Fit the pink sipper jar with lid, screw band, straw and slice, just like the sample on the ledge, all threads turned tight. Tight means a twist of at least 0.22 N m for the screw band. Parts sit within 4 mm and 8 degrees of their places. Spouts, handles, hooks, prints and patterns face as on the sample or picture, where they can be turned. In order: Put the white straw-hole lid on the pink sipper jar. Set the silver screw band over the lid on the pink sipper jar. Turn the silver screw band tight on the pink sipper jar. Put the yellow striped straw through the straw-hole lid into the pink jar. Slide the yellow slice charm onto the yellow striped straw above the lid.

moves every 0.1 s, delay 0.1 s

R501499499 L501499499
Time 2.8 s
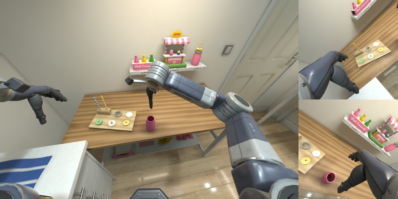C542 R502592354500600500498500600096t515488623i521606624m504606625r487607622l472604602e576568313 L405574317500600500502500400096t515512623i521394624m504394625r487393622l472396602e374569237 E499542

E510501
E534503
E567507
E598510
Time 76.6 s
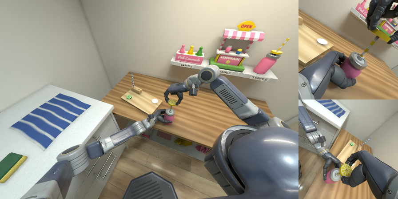C547 R533608347498600496413500550040t516517624i523572626m506573625r490543556l478541551e609586289 L534646345594535501501500400057t516489624i521418625m504416625r488417622l472420609e426613273 E481547

R500513498
R499518499
R499522499e498510493
R500522498e498509493
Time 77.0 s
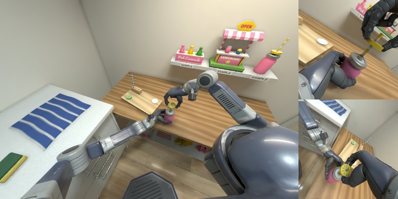C547 R533614346498600496413500550040t516517624i523572626m506573625r490543556l478541551e609590286 L534646345594535501501500400057t516489624i521418625m504416625r488417622l472420609e426613273 E481547

R500520498e498510493
R499514499
R499508499 Lt501459489
R500504499
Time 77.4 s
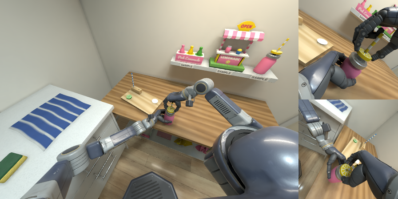C547 R533623346498600496413500550040t516517624i523572626m506573625r490543556l478541551e608595283 L534646345594535501501500400057t516489624i521418625m504416625r488417622l472420609e426613273 E481547

hold
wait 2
R499499499t500507499i500496499m500496499 Lt500478497i500511499m500507499r500503500
R499498499t500501500i500499500m500499500 Lt499500500i500501500m500501500r500501500
Rt500499500i500502500m500502500 Lt500501500i500499500m500499500r500498500l500498500
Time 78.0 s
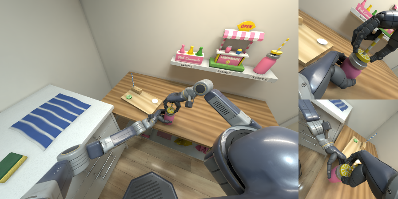C547 R533624346498600496413500550041t516516624i524572626m506573625r490543556l478541551e608595283 L534646345594535501501500400058t516490624i521417625m504416625r488416622l472420609e426613273 E481547

R499496499t500498500i500503500m500503500 Lt500502500i500497500m500497500r500497500l500497500
R500490499t500497500i500504500m500504500 Lt500502500i500496500m500496500r500496500l500496500
R500482498t500493500i500510500m500508500r500499502l500499501 Lt500509499i500492500m500492500r500492500l500490499
R499471498t500493500i500510500m500509500r500496503l501497503 Lt500514499i500485500m500485500r500487500l500485496
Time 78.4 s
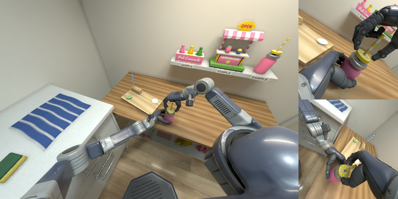C547 R534620346498600496413500550051t515512624i524578626m506578625r490543556l478541551e608593284 L534646345594535501501500400069t515495624i521412626m504411625r488411622l472414609e426613273 E481547

R499462499t500496500m500507500r500499505l501498505 L499498499t500513500i500487500m500486500r500486500l500486495
R499459499r500499503e504474515 L498498499m500493500r500493500l500491496
R499458499r500501505e504473514 L497498499i500499500m499500500
R500462499t500501500l500500502e502478512 L494497499t500499500m500502500
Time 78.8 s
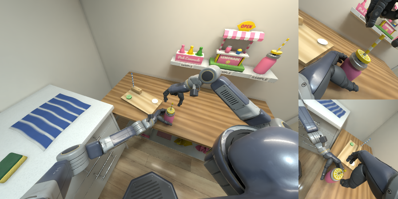C547 R533602346498600496413500550062t515508624i524585626m506585625r490541561l479539556e610583290 L534646345594535501501499400094t515508624i521399626m504398625r488399622l472400604e425613273 E481547

R499470498e501482510 L489495499
R499483498r500500502l500500502 L482493499
R499494499 L477491499
Rl501500502 L473490498
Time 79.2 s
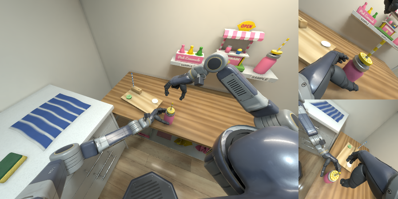C547 R533594346498600496413500550061t515508624i524585626m506585625r490541565l478539558e610577292 L528643345594535501501500400092t516507624i521399626m504400625r488399622l472400604e421611273 E481547

Rr500499501 L471489498
L473490499
L479492499
L488495498
